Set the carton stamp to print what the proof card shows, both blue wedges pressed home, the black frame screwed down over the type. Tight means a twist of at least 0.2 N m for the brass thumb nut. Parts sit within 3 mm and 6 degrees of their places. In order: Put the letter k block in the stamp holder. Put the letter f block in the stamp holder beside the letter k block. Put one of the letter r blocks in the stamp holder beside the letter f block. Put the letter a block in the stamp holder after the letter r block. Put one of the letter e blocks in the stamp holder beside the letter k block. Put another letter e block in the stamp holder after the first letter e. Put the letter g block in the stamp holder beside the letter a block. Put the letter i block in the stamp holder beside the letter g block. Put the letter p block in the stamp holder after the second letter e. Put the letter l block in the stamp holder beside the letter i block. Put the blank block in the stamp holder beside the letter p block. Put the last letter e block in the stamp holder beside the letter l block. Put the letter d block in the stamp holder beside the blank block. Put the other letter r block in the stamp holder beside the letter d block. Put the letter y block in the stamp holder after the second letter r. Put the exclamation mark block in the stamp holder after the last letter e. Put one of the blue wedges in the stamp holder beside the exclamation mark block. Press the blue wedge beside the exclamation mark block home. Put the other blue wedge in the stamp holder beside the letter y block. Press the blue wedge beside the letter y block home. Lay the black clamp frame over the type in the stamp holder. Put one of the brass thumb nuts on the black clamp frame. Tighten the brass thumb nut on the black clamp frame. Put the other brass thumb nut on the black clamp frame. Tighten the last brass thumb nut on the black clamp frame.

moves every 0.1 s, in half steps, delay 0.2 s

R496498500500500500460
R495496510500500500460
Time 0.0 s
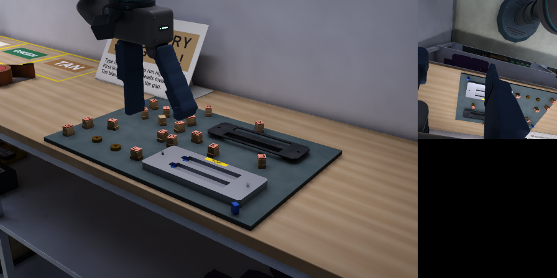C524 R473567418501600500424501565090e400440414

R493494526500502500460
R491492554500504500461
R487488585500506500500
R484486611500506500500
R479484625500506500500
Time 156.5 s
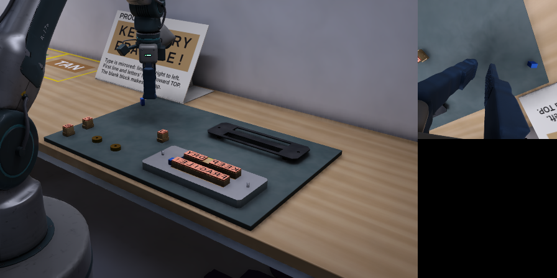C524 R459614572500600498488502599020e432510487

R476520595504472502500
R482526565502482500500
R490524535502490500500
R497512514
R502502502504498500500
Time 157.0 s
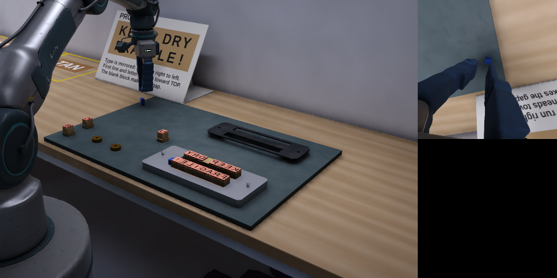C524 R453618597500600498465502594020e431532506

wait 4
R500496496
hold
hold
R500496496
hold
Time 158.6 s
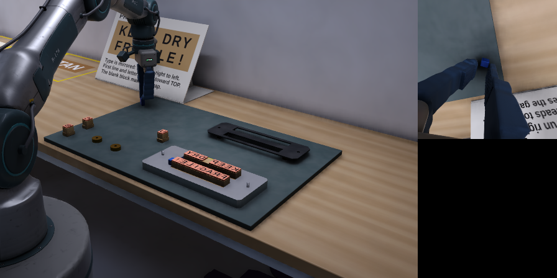C524 R453625597500600500463500593020e431536508

hold
R500498496500500500481
hold
hold
hold
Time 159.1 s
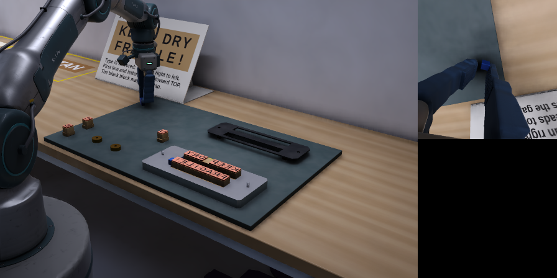C524 R453627597500600499463500593019e431536508

hold
hold
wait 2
R500480496
R502458494
R505428482502492500500
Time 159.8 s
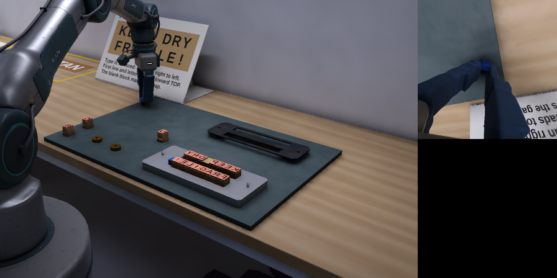C524 R453627597500600499463501593013e431537508

R510416463500478500500
R522436425500456500500
R532472394500438502500
R537492376500430502500
R537496374498428500500
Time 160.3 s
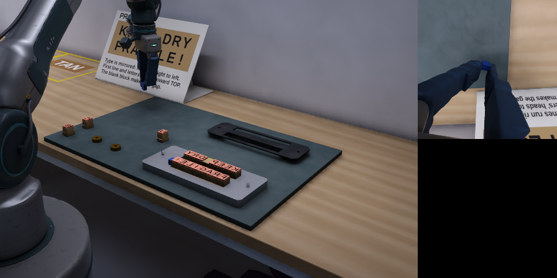C524 R456612586500600500442500582013e431523500

R537496376498428500500
R537496376498428500500
R539498374498426500500
R539498374498426500500
R539498376498428500500
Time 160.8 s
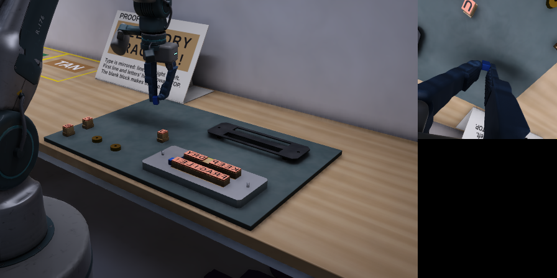C524 R466611554500600501404500528013e433502478

R537496376498428500500
R537496376498426500500
R539498376498426500500
R539498378498428500500
R535502386498432498500
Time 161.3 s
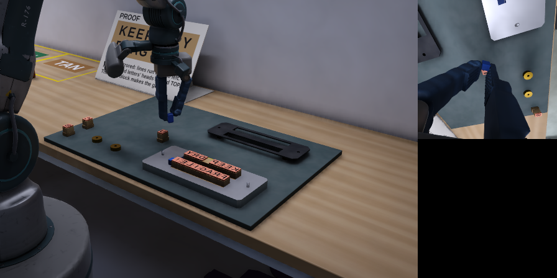C524 R476611521500600501408500460013e434491458

R527516409498448498500
R520530437496464500500
R512538471496482500500
R505536490498494498500
R498520498
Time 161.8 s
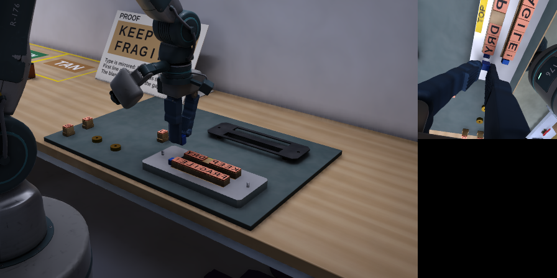C524 R483616497499600500438500422013e435487446

hold
R498498498
hold
hold
hold
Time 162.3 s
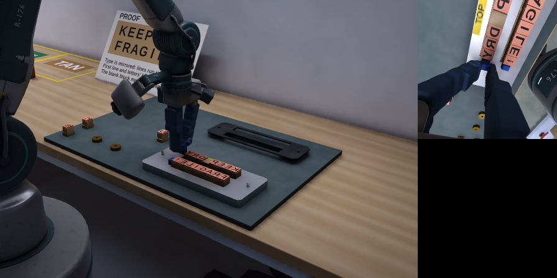C524 R483620497500600500438500421013e437488448

R498498500
R498498502
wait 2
R498498498
hold
R498502498
R500506496
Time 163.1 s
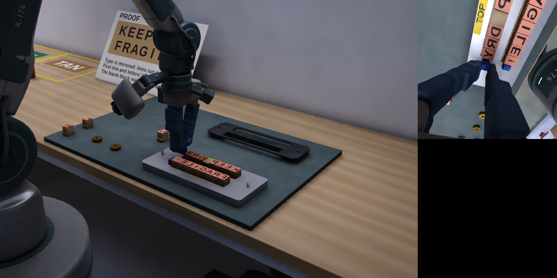C524 R483620497500600500438500421013e437488448

R502510496
R502512498
R500510498
R498510498
R498506498
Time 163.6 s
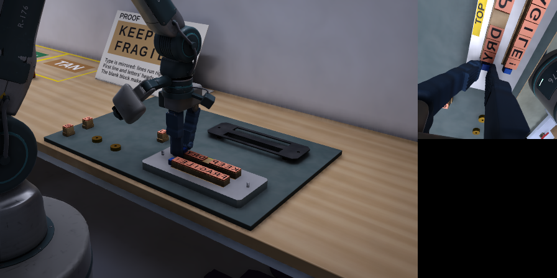C524 R484623497500600500438500421013e438489449

hold
hold
R498498498500500500510
R498498498500500500507
hold
hold
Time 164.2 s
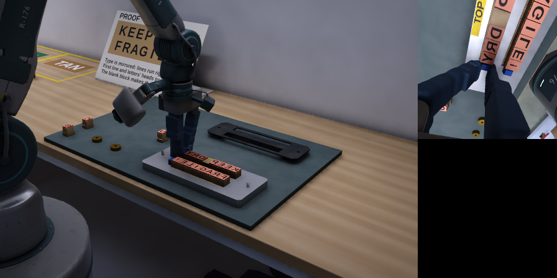C524 R483624497500600500438500421013e439489450

hold
R498498498
R496496498
R496484498
R498472500
R506472506
R509478511
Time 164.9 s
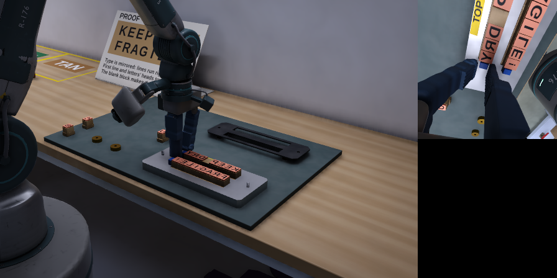C524 R483623496500600500438500421020e438489449

R507494510
R504506506
R500510502
R500508500
R498508498
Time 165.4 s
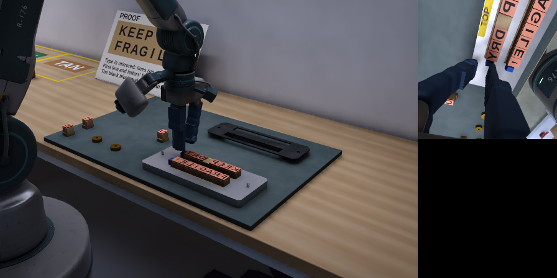C524 R485620498500600500438500421020e438489449

R498512498
R498514498
R498516498
R498516498
hold
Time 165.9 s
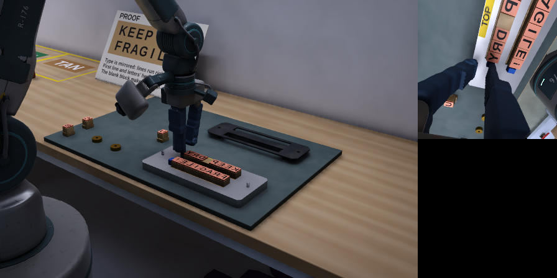C524 R485621499501600500438500421020e439489450

hold
R494504494
R491492489
R489480485
R489470485
R492478492
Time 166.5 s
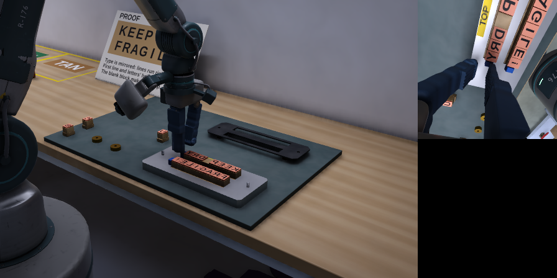C524 R484620498500600499438500421020e438489449

hold
R500498500
hold
R502498500500500500540
R514498507500500502540
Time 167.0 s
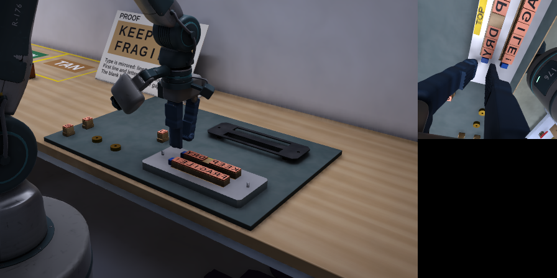C524 R483617496500600500438500421020e436487446

R533496516496500504540
R564492530492500508540
R590492543489500509540
R605492552487500509531
R611492553485500509500
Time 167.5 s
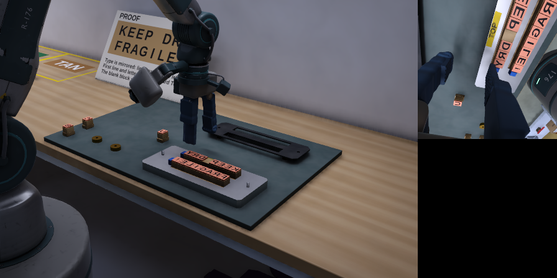C524 R493616501496600496438494421063e442490451

R607502550487500509500
R598512546490500507500
R568522534
R539522520
R514512507500500498500
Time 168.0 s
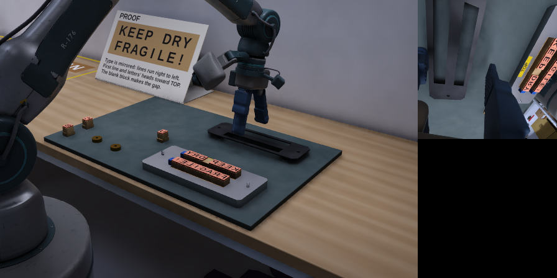C524 R521617514486598484440479423090e464510467

hold
hold
R498498500
R500500500
R500510500
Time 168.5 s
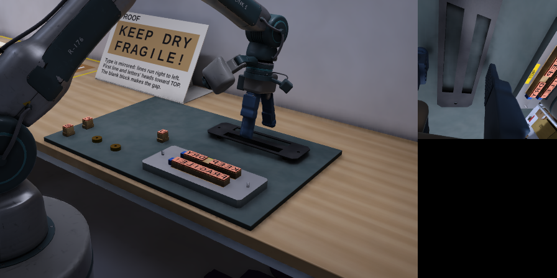C524 R524620516487598484440479423090e468515470

R500520498
R498524498
R500522498
R500514502
R500506502
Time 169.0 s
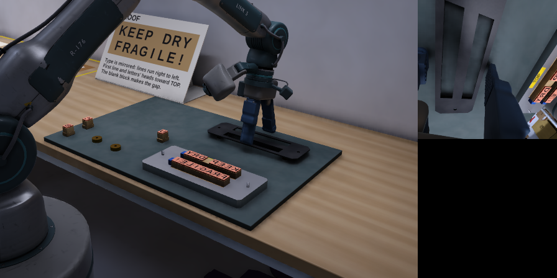C524 R525625516487598484440479423090e469517471

hold
hold
R498498500500500498487
hold
hold
hold
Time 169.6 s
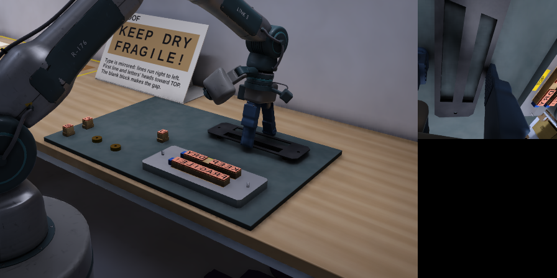C524 R525626516487598484439479423090e470518472

hold
R498496498500500500494
hold
hold
hold
hold
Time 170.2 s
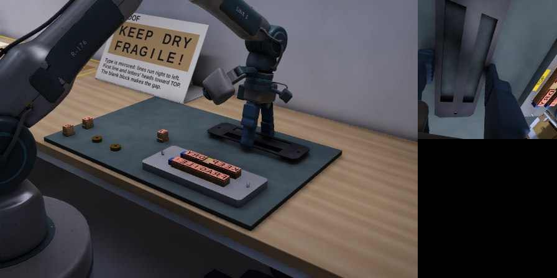C524 R525626516487598484439479423082e470518472

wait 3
R498478500500500500490
R496458498
R489434487
R476424471
R457442445
R442476427
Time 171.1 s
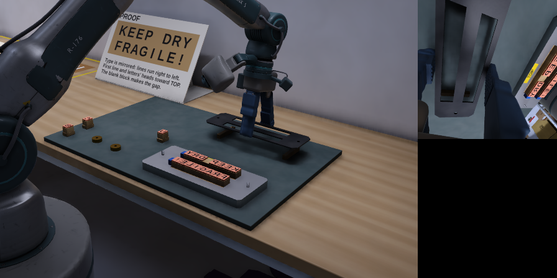C524 R524617515487598484439479423082e467514470

R435494416
R435496414
R433496414
R433498416
R435496416
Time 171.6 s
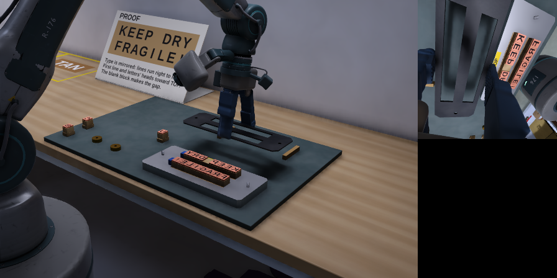C524 R508612495488598484439480423082e455498456

R437498418
R446508431
R461522450
R479530475
R492532492
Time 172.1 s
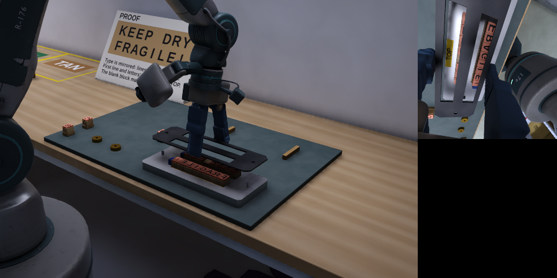C524 R493613475488598484439480423082e443488443

R498520500
R498504500
hold
hold
R498500500
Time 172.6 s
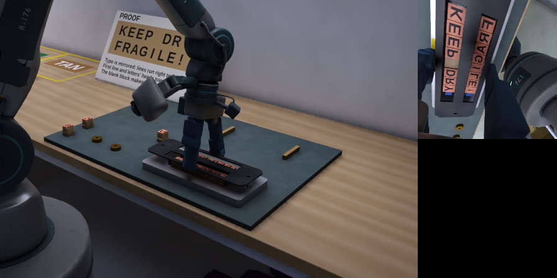C524 R491619473487598483440479423082e444489444

R498502500502500500500
R498504498
R498504498
hold
hold
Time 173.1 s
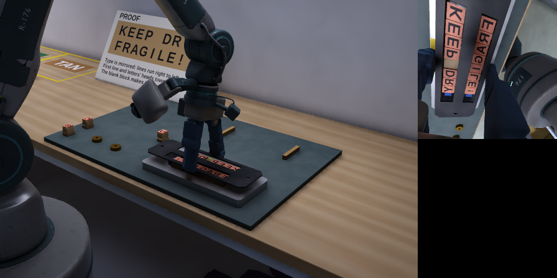C524 R491620473487598484440480423082e445489444

hold
hold
R500498500
R500500500
R498504500
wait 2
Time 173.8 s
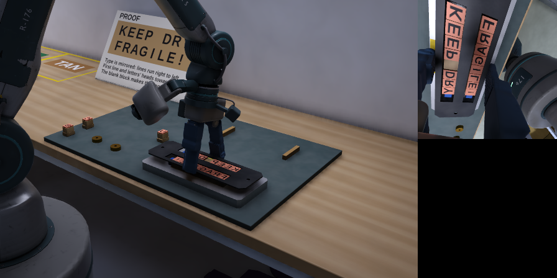C524 R491621473487598484440479423082e445490444

hold
R498496498
R498494498
hold
hold
R498498500
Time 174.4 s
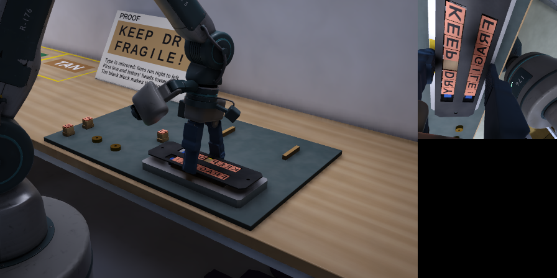C524 R491621473487598484440480423082e445490444

R498502500
hold
hold
hold
R498500498504500496500
R498504500506500494500
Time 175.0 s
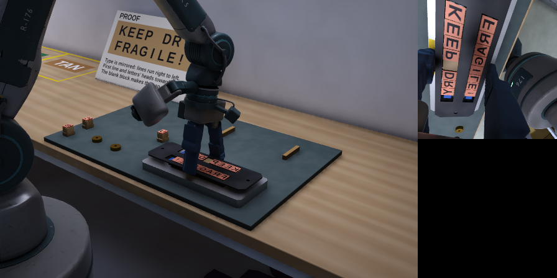C524 R491622473487598484440479423082e446490445

R498506500508500494500
R500506500506500494500
R498502498504500496500
R498498500
hold
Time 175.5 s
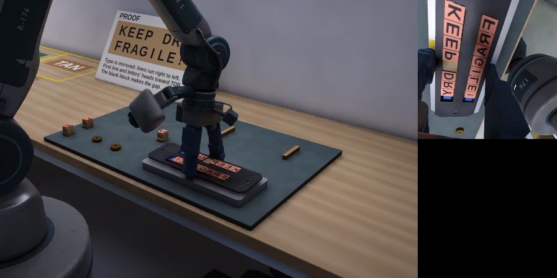C524 R491623473491599489439486422082e444489443

hold
hold
hold
R498502500
R498504500502500498500
hold
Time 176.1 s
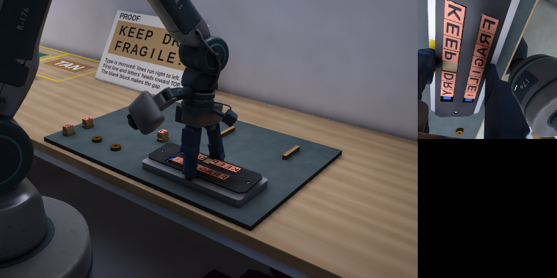C524 R491623473491599490439486422082e444489443

R498498498
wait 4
R498498500500500500510
hold
hold
hold
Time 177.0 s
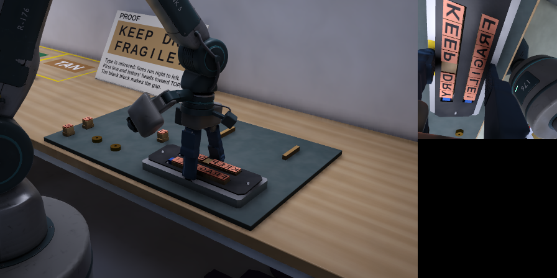C524 R491624473492599490439487422082e445489443

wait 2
R496498498
R496496496
R496484496
R496468498
R481456511500492500460
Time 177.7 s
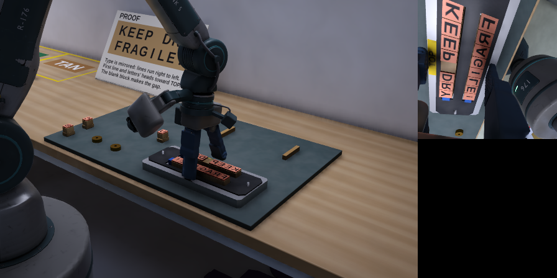C524 R491624473492599490439487422090e444489443

R456450536498482500460
R429458558496470502460
R410478573496462502460
R401494578496458504472
R399498582496458504500
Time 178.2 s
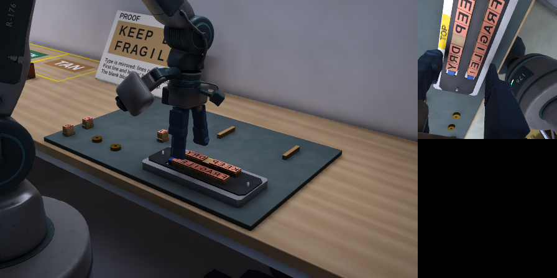C524 R483614479493599488449486415061e435485441

R399498582496458504500
R399498582496458504500
R405508577496460504500
R414524569498464502500
R437536548498474502500
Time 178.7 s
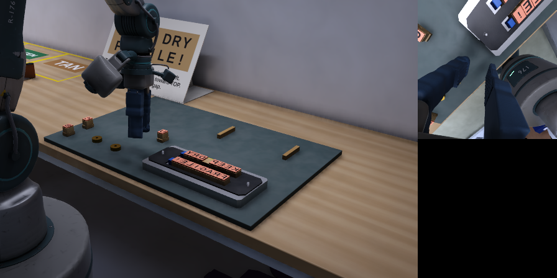C524 R457613501498598480485480403033e426486451

R471540522500488502500
R494532504
R502514498
R500502498502500502500
hold
